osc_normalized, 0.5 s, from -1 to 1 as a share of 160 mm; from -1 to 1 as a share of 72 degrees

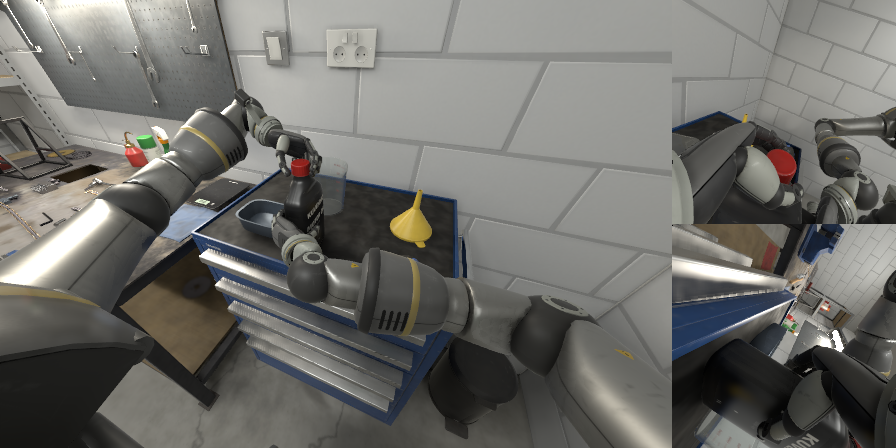R 520 260 1046, 97 10 -24, -10 99 0, 66, tips 13 2 105, 17 87 105, 3 74 105, -10 72 102, -23 72 92. L 539 259 1175, -73 -49 -48, -56 83 0, 36, tips 13 -16 104, 20 -65 106, 5 -64 106, -8 -34 55, -18 -33 50. Camera 180 33 1369, 73 30 -62, 38 -93 0

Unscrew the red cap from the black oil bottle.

[0.002, -0.001, -0.002, 0.000, 0.000, 0.000, -0.33, 0.003, 0.073, -0.003, 0.000, -0.035, 0.009, 0.000, -0.027, -0.002, -0.003, 0.010, 0.000, 0.000, 0.010, 0.000, 0.000, 0.000, 0.001, 0.000, 0.000, -0.003, 0.32, 0.001, -0.043, 0.005, 0.001, 0.008, -0.002, 0.000, -0.014, 0.001, 0.000, 0.000, 0.000, 0.000, 0.000, 0.000]
